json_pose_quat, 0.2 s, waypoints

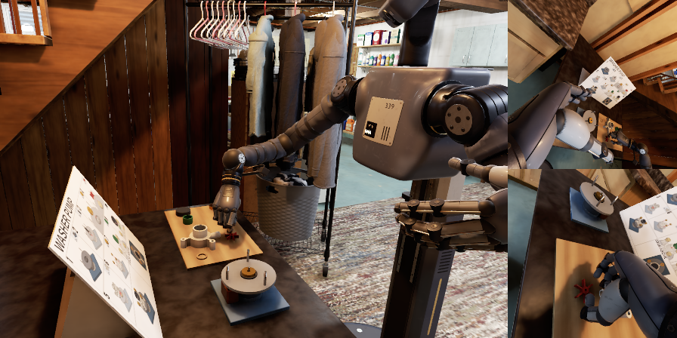R 476 -168 807, 0 0 -100, 41 91 0, 18, tips 17 24 106, 17 70 107, 6 43 75, -10 40 66, -21 40 60. L 352 407 1144, 22 -97 -11, -88 -25 41, 96, tips 15 12 123, 21 -106 124, 4 -106 125, -13 -107 122, -28 -104 102. Base. Camera 696 717 1281, -29 -91 -29, -95 30 3
{"right": {"position": [0.476, -0.168, 0.807], "rotation": [0.000, 0.207, 0.978, 0.002], "gripper": 0.018, "thumb": [0.017, 0.024, 0.106], "index": [0.017, 0.070, 0.107], "middle": [0.006, 0.043, 0.075], "ring": [-0.010, 0.040, 0.066], "little": [-0.021, 0.040, 0.060]}, "left": {"position": [0.352, 0.407, 1.144], "rotation": [0.516, 0.669, -0.329, 0.421], "gripper": 0.096, "thumb": [0.015, 0.012, 0.123], "index": [0.021, -0.106, 0.124], "middle": [0.004, -0.106, 0.125], "ring": [-0.013, -0.107, 0.122], "little": [-0.028, -0.104, 0.102]}, "base": [0.000, 0.000, 0.000]}

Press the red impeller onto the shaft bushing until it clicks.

{"right": {"position": [0.477, -0.169, 0.807], "rotation": [-0.001, 0.208, 0.978, 0.003], "gripper": 0.019, "thumb": [0.017, 0.023, 0.106], "index": [0.016, 0.070, 0.107], "little": [-0.022, 0.039, 0.059]}, "left": {"position": [0.352, 0.407, 1.143]}}
